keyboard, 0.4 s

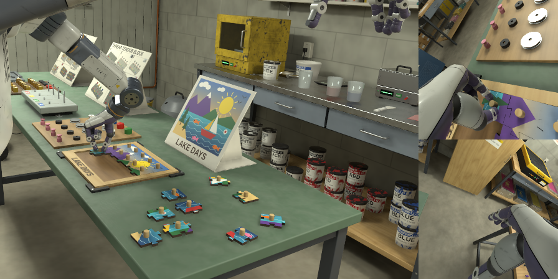R 206 9 628, 0 100 0, 97 0 26, 96, tips 15 -12 123, 21 106 124, 4 106 125, -13 107 122, -28 104 102. L -316 452 1239, -3 100 3, 98 3 -19, 5, tips 15 -32 124, 16 -60 126, 7 -44 66, -10 -42 59, -22 -41 53. Camera 478, 2 31 95, 100 -7 0

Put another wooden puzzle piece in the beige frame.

L> d27 r31 s20 e6 z13 thumb 0 2 0 index -1 -4 0 middle 0 0 3 ring 0 0 4 little 1 2 3
